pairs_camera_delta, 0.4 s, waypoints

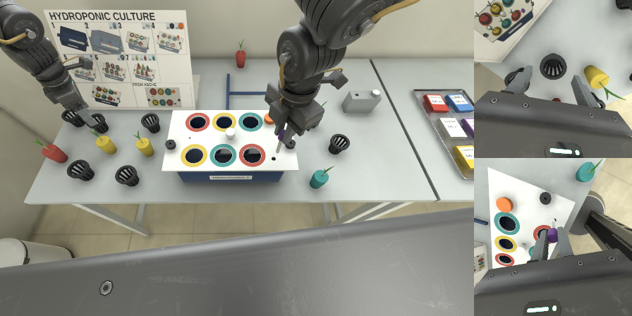R 107 -55 487, 1 49 87, 54 73 -41, 18. L -469 -140 661, -1 49 87, 58 71 -40, 75. Base. Camera 1443, 0 -49 -87

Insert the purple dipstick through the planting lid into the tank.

R: position x=-8 y=+14 z=+13 rotation rx=-0.3 ry=+0.1 rz=+0.7 grip=-18 | L: position x=+1 y=+0 z=+0 | base forward=+0 left=+0 turn_left=+0.0
